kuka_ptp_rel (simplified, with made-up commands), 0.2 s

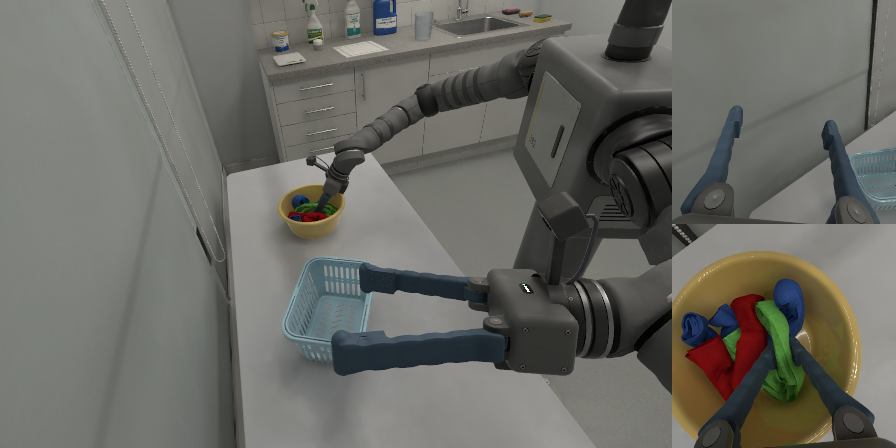R joints 56 42 -76 93 -163 79 39, 642 -240 786, 49 -3 -87, -7 -100 0, 8. L joints -26 48 65 142 -130 62 -28, 428 480 1232, 100 -4 -7, -6 -91 -42, 124. Camera 403 682 1505, 15 -76 -64, -99 -12 -8

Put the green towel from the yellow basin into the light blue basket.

R: PTP_REL {A1 1.25, A2 0.59, A3 0.08, A4 1.34, A5 0.52, A6 1.63, A7 -0.61}
R: GRIP(8.3)
